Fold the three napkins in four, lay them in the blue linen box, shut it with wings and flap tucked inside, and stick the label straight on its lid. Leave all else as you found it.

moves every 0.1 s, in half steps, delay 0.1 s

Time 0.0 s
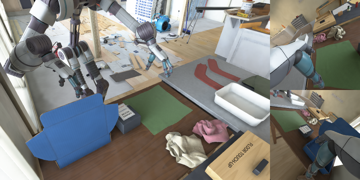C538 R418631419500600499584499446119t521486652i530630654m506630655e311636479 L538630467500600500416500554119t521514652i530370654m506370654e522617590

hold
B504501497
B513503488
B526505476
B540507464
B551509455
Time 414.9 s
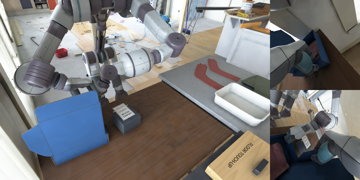C538 R456624381544586476557493582002t521541654i524574655m508554593e356631442 L449666407514597481580500560000t521458653i525433655m509444579e563596486

R486502489500508500500
R487502485500514500500
R487502483500514500500
R491500484500512500500e498506508
R493500484500510502500e501504504
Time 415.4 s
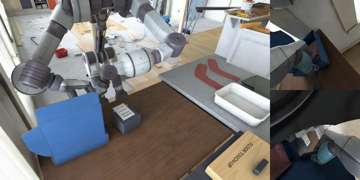C538 R453625378543586473564492577003t521541654i524575655m508554593e354632444 L449666407514597481580500560000t521458653i525433655m509444579e563596486

R497500487
R496500491500504500500
hold
R498502498
hold
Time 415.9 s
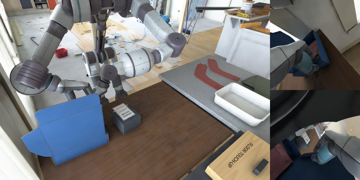C538 R452624376541586471567493573003t521541654i524575655m508554593e355632444 L449666407514597481580500560000t521458653i525433655m509444579e563596486

Ri500497500
hold
R499500494500502502500
R498500489500504502500
hold
hold
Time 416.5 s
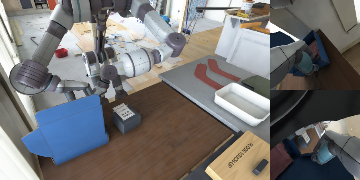C538 R452624375540586470569493572003t521541654i524575655m508554593e355632444 L449666407514597481580500560000t521458653i525433655m509444579e563596486

hold
R501502504500502500500
R502500511502504500500i500497499
R505500515502506500500
R507500516502506502500
R511502517502508502500i500499499
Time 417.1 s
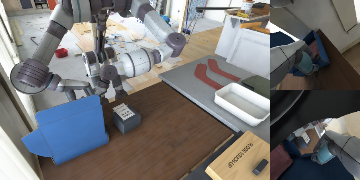C538 R452624377539587469570493571002t521541654i524574655m508554593e354633445 L449666407514597481580500560000t521458653i525433655m509444579e563596486

R515500518503508503500 Lt504491498
R520500519503508503500
R522498519503510503500
R517498516503510503500
R508496510505510503500i500501500
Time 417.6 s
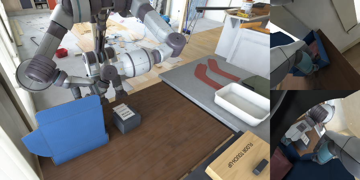C538 R456624381535588468576494565002t521541654i524573654m508554593e354634446 L449666407514597481580500560000t522458653i525433655m509444579e563596486

R501492504505508503500
R498486502505508503500
R498478502503508503500
R500472502503508503500i500499500
R500470502503508503500e505492485
